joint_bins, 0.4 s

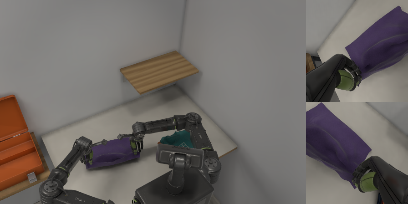R joints 84 28 -87 103 71 -91 87, 450 -65 80, -39 8 -92, 89 -21 -39, 0, tips 17 43 122, 22 58 125, 5 57 125, -13 52 121, -28 54 109. L joints 96 43 -102 95 81 -67 41, 517 183 84, -30 8 -95, -92 24 31, 0, tips 17 -43 122, 21 -59 125, 4 -56 125, -13 -53 122, -27 -55 109. Torso joints 366. Base. Camera -386 420 1429, 59 -41 -70, -54 -84 5

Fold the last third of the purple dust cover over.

124 120 133 80 151 131 90 0 128 128 128 128 128 128 128 128 128 128 128 128 128 128 128 122 97 131 72 153 114 96 0 128 128 128 128 128 128 128 128 128 128 128 128 128 128 128 129 128 128 128
